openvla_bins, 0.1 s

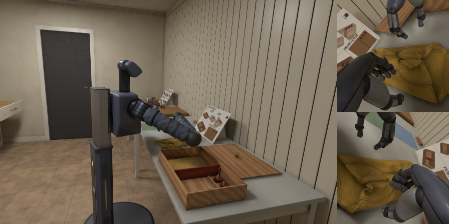R 56 185 1565, -4 94 33, 11 -32 94, 44, tips 15 17 124, 21 76 125, 4 76 125, -12 77 121, -28 78 109. L -50 153 1695, 8 98 16, -97 4 22, 44, tips 15 -17 125, 21 -76 125, 4 -76 125, -13 -77 122, -28 -79 109. Base. Camera 605, 4 -98 -21

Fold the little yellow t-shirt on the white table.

119 128 121 125 132 131 117 128 128 128 128 128 128 128 128 128 128 128 128 128 128 128 118 128 122 127 122 129 119 128 128 128 128 128 128 128 128 128 128 128 128 128 128 128 128 128 128
